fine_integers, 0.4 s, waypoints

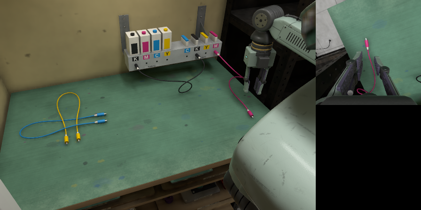R 502 -381 108, -7 2 -100, 62 79 -3, 29. Base. Camera 128 339 628, 61 -47 -63, -61 -79 0
50190,-38104,10751,-10032,-29004,52,2885,0,0,0

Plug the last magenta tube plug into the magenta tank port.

48387,-37574,6481,-7397,-28964,-593,2885,-11,5,-1
